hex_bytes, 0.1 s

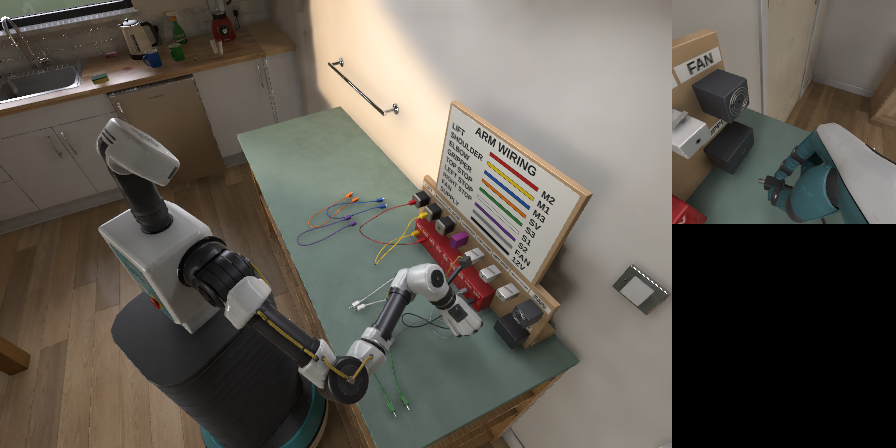R 319 922 492, 40 87 29, 49 7 -87, 1, tips 16 34 125, 17 55 126, 7 45 63, -10 43 55, -22 42 51. Base. Camera 1039, -5 72 69, 100 6 0

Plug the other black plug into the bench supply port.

8038A18B178985E869FFF800800800800800800800800800800800800800800800800800800
